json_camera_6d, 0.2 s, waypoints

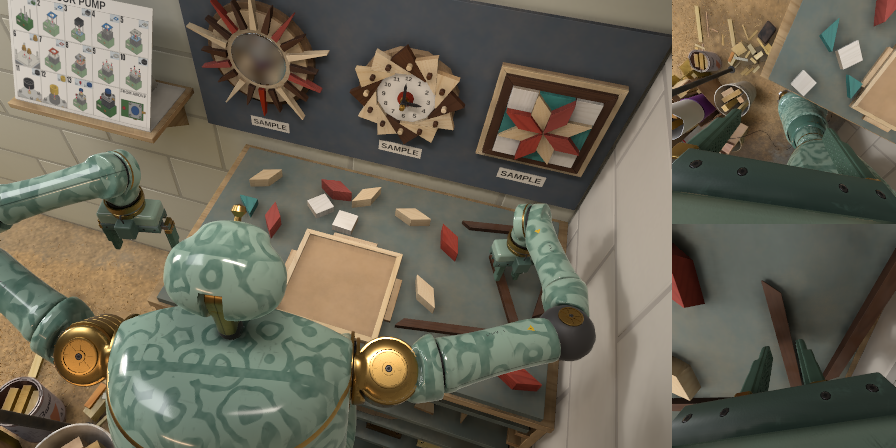R 414 123 1254, -1 61 79, 100 -5 5, 33. L -386 42 1053, -1 61 79, 100 7 -4, 110. Base. Camera 1136, 1 -61 -79
{"right": {"position": [0.414, 0.123, 1.254], "rotation": [-0.064, -0.788, 0.612, 0.998, -0.045, 0.046], "gripper": 0.033}, "left": {"position": [-0.386, 0.042, 1.053], "rotation": [0.081, -0.787, 0.612, 0.997, 0.068, -0.044], "gripper": 0.110}, "base": [0.000, 0.000, 0.000]}

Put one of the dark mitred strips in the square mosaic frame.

{"right": {"position": [0.415, 0.135, 1.268], "rotation": [-0.063, -0.786, 0.615, 0.998, -0.043, 0.048], "gripper": 0.033}, "left": {"position": [-0.386, 0.041, 1.053], "rotation": [0.081, -0.787, 0.611, 0.997, 0.068, -0.044], "gripper": 0.110}, "base": [0.000, 0.000, 0.000]}
